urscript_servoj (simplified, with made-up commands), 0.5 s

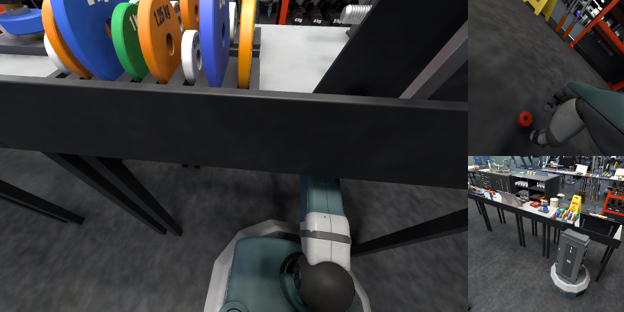R joints -2 69 88 -14 0, 675 40 57, 0 0 -100, 100 5 0, 28, tips 15 17 125, 15 76 126, 6 43 74. Torso joints 9. Base. Head 11 53. Camera 13 187 953, 60 12 -79, 19 -98 0
servoj([-0.0411, 1.2112, 1.5344, -0.2518, -0.0076])
rq_move(181)
set_thumb([0.015, 0.017, 0.125])
set_index([0.015, 0.076, 0.126])
set_middle([0.006, 0.043, 0.074])
set_torso([0.009])
set_base([0.000, 0.000, 0.0000])
set_head([0.1944, 0.9186])

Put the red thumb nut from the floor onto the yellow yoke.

servoj([-0.0684, 1.2553, 1.5053, -0.2671, 0.0002])
set_middle([0.006, 0.044, 0.074])
